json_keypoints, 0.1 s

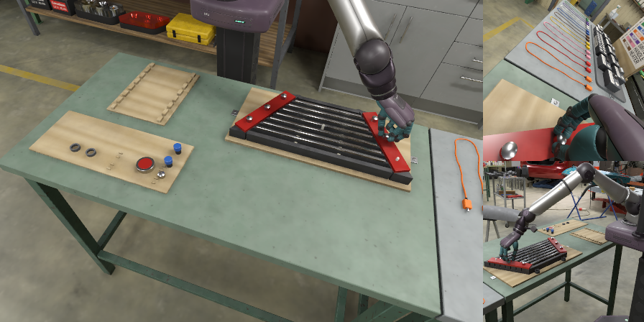R 396 609 928, 0 0 -100, 17 99 0, 10, tips 15 34 125, 24 59 126, 6 61 125, -10 43 56, -22 42 51. Base. Camera 1105 404 1525, -61 -18 -77, -33 94 4
{"arm": {"points": [396.1, 608.8, 1048.4, 393.6, 594.2, 928.3, 398.8, 624.1, 928.4], "thumb": [15.2, 34.4, 124.7], "index": [23.5, 58.6, 125.9], "middle": [5.9, 60.9, 125.3], "ring": [-10.5, 42.8, 56.1], "little": [-22.0, 41.8, 50.9]}, "base": [0.0, 0.0, 0.000]}

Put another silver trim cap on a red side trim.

{"arm": {"points": [395.9, 608.5, 1047.9, 392.8, 591.2, 927.9, 398.9, 626.3, 927.9], "thumb": [15.2, 31.4, 124.7], "index": [23.5, 62.6, 125.9], "middle": [5.9, 64.9, 125.3], "ring": [-10.7, 43.1, 56.0], "little": [-21.4, 41.0, 51.7]}, "base": [0.0, -0.1, 0.000]}
